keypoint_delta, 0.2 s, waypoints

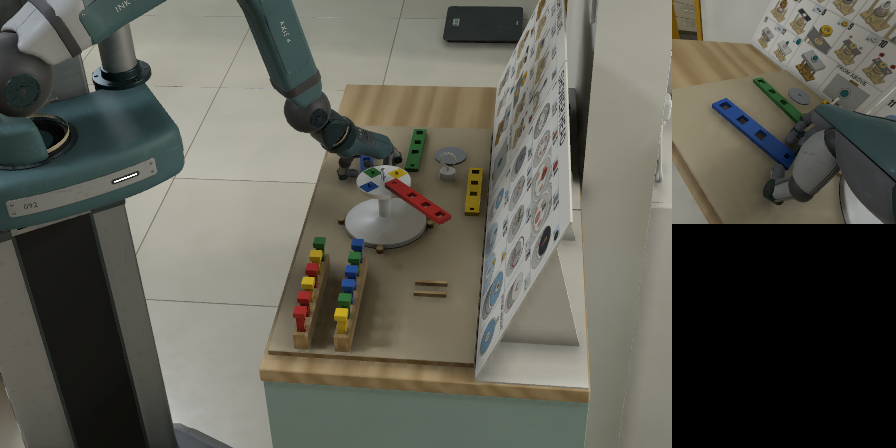R -9 1055 1591, -9 96 28, 98 3 18, 21, tips 16 21 106, 17 72 107, 7 44 74. Base. Camera 1061, -4 59 81, 100 6 0

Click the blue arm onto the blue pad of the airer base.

R500501500506499501493499499t501505500i500496501m500500500 B500500500
